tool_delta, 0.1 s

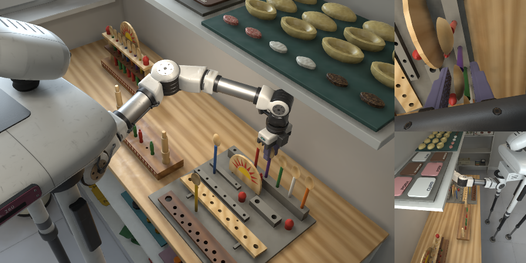R 254 925 864, 0 100 0, 79 0 62, 29. Base. Camera 1101, 0 69 72, 100 0 0

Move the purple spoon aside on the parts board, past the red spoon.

R500500505500500500500 B500500500
